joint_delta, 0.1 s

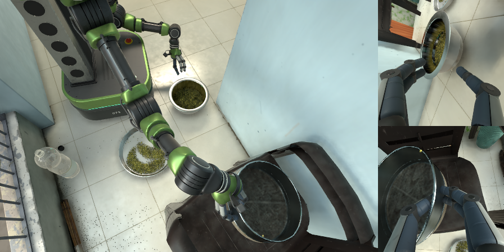R joints 71 57 67 41 -86 91, 405 -932 569, 21 -57 -80, -95 -30 -4, 0, tips 0 -8 145, 12 5 145, -12 9 145. L joints -16 -1 85 26 -85 -61, 430 -51 136, 9 -88 -46, -31 41 -85, 60, tips 0 39 146, 12 -38 147, -12 -38 146. Torso joints 10. Camera 230 -930 1290, 13 39 -91, 97 -23 4

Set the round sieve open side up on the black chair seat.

R501499502503501501500t500526484i500483491m500474486 L491477522461575412499t500500500i500500500m500499500
